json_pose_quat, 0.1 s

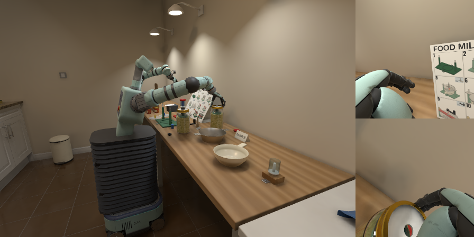R 665 -201 979, -1 0 -100, 97 -23 -1, 81, tips 13 -11 103, 18 84 105, 4 85 106. L 537 314 1101, 26 -22 -94, -66 -75 0, 81, tips 13 10 103, 18 -89 104, 3 -90 105. Base. Camera -62 -1257 1210, 35 90 -25, 93 -36 -2
{"right": {"position": [0.665, -0.201, 0.979], "rotation": [0.005, -0.783, -0.622, 0.003], "gripper": 0.081, "thumb": [0.013, -0.011, 0.103], "index": [0.018, 0.084, 0.105], "middle": [0.004, 0.085, 0.106]}, "left": {"position": [0.537, 0.314, 1.101], "rotation": [0.060, 0.922, -0.345, 0.165], "gripper": 0.081, "thumb": [0.013, 0.010, 0.103], "index": [0.018, -0.089, 0.104], "middle": [0.003, -0.090, 0.105]}, "base": [0.000, 0.000, 0.000]}

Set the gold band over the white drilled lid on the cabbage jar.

{"right": {"position": [0.667, -0.204, 0.973], "rotation": [0.000, -0.891, -0.454, 0.002], "gripper": 0.068, "thumb": [0.015, 0.025, 0.106], "index": [0.016, 0.062, 0.107], "middle": [0.004, 0.072, 0.106]}, "left": {"position": [0.538, 0.314, 1.101], "middle": [0.003, -0.089, 0.105]}}
